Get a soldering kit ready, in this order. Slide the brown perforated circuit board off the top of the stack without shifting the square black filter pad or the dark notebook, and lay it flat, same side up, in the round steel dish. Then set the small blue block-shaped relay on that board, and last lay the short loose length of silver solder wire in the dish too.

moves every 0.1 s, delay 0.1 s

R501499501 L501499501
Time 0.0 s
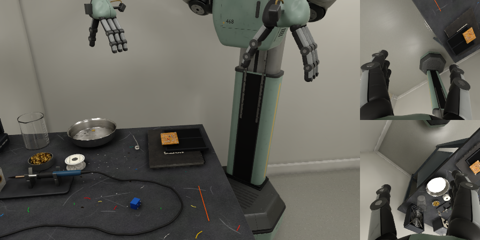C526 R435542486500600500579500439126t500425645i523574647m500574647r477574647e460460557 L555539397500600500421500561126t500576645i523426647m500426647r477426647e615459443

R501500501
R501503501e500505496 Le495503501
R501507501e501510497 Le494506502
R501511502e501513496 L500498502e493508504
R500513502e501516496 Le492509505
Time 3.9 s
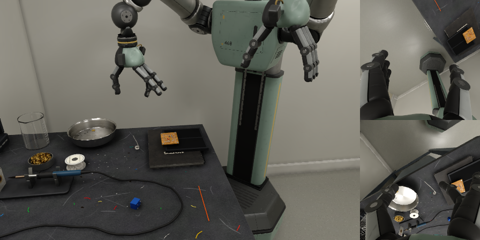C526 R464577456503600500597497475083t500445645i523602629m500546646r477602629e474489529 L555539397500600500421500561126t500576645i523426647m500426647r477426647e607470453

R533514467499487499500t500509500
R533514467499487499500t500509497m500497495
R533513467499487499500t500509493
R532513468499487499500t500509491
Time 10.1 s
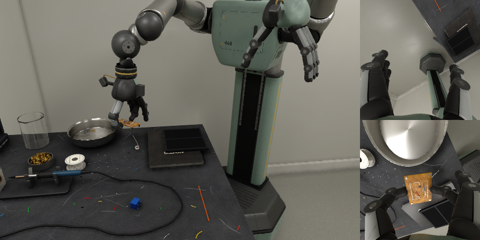C526 R457591431491600495531507595043t500467630i523578644m500527631r477578644e491509509 L555539397500600500421500561126t500576645i523426647m500426647r477426647e607470453

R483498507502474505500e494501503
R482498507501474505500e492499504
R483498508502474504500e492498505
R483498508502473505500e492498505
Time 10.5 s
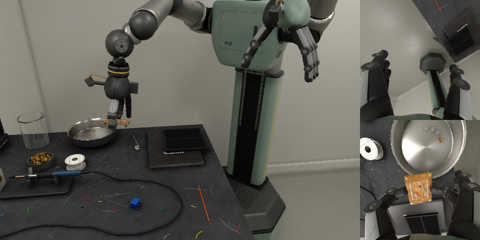C526 R449591433486599494491505599043t500467630i523578644m500528631r477578644e487507511 L555539397500600500421500561126t500576645i523426647m500426647r477426647e607470453

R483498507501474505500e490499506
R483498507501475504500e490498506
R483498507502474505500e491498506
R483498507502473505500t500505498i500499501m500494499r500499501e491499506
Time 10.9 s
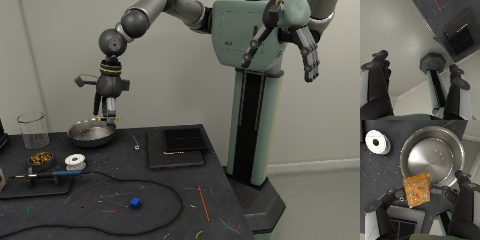C526 R442590435483598490453500588036t500469629i523578644m500523629r477578644e482504515 L555539397500600500421500561126t500576645i523426647m500426647r477426647e607470453

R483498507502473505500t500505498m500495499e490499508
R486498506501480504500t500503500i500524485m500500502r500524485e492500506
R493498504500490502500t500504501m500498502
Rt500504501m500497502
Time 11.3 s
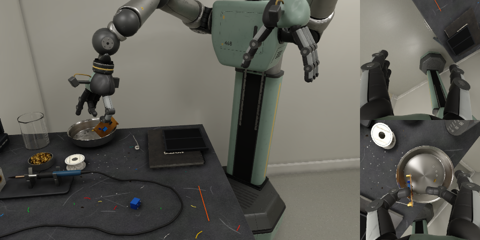C526 R435590437480597486426494567028t500473628i523589639m500519629r477589639e478502519 L555539397500600500421500561126t500576645i523426647m500426647r477426647e607470453

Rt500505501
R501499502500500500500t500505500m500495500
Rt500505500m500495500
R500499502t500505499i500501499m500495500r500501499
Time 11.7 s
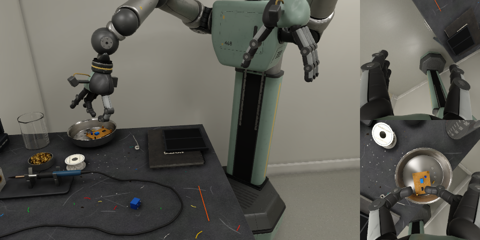C526 R435590437480597486425494566020t500478629i523602630m500515630r477602630e478502519 L555539397500600500421500561126t500576645i523426647m500426647r477426647e607470453

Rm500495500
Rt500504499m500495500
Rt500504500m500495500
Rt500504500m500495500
